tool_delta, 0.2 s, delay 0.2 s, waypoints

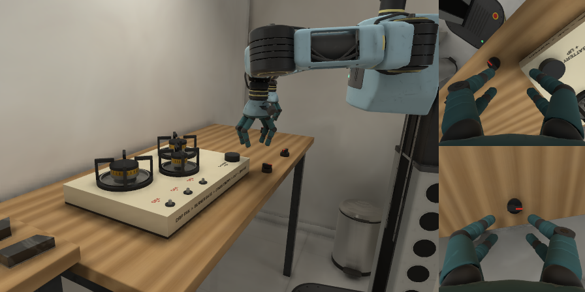R 259 284 1539, 0 100 1, -80 0 60, 51, tips 18 -34 131, 19 33 131, -19 33 131, -19 -33 131. L 124 253 947, 0 100 0, -92 -1 -39, 54, tips 19 35 131, 19 -35 131, -19 -35 131, -19 35 131. Base. Camera 361, 1 28 96, 100 -3 0

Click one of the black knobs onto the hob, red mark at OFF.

R501500500500501499501t500500500i500500500m500500500r500500500 L497455510501499570501t500500500i500499500m500500500r500501501 B500500500
